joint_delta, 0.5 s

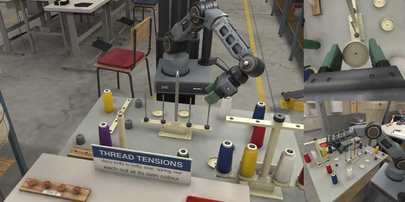R joints -31 42 72 -34 95 -47, 526 155 992, -7 -70 -71, -99 11 0, 59. Torso joints 462. Camera 1496 58 1566, -84 -11 -53, -12 99 -2

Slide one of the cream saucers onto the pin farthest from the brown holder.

R502558532501425549496
